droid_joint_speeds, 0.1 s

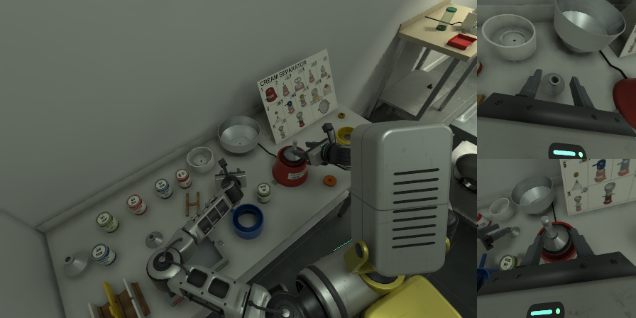R joints 70 48 -58 135 -140 90 64, 469 -142 172, 81 13 -57, 15 -99 0, 55. L joints 85 45 -96 108 -145 47 66, 577 113 66, 77 -29 -57, -35 -94 0, 56. Torso joints 296. Base. Camera 22 306 873, 58 -24 -78, -45 -89 -6

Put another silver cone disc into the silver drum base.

[-0.25, 0.63, 0.24, -0.15, 0.23, -0.52, -0.28, 0.50, -0.16, -0.09, 0.00, -0.20, -0.14, -0.13, 0.02, 0.49, 0.000, 0.000, 0.000, 0.00]
